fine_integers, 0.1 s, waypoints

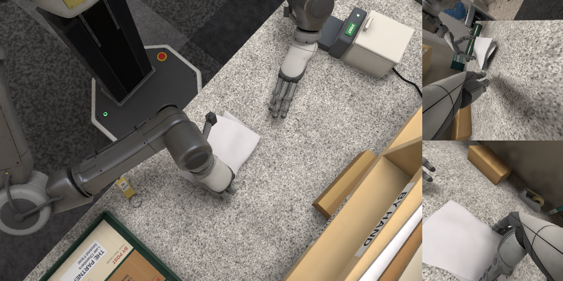R 532 -140 56, -31 -3 -95, 95 6 -31, 104, tips 9 -10 133, 25 111 135, 6 113 135, -11 113 131. L 562 204 37, 48 7 -87, -3 100 6, 38, tips 31 -105 101, 28 -152 108, 5 -165 110, -19 -157 105. Camera 623 -233 953, -15 17 -97, 75 66 -1
53237,-13956,5587,-19895,-21278,3407,10370,877,-1002,13287,2503,11124,13525,639,11314,13533,-1134,11320,13090,56163,20368,3740,-221,26330,873,3777,3052,-10488,10069,2838,-15224,10823,489,-16547,11006,-1899,-15676,10512

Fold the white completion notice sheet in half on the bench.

53315,-13960,4605,-19937,-21307,3319,10272,880,-901,13297,2531,11220,13504,667,11280,13528,-1129,11242,13133,56227,20403,3737,-167,26298,893,3846,3025,-10494,10066,2917,-15501,10470,519,-16587,11020,-1906,-15673,10516
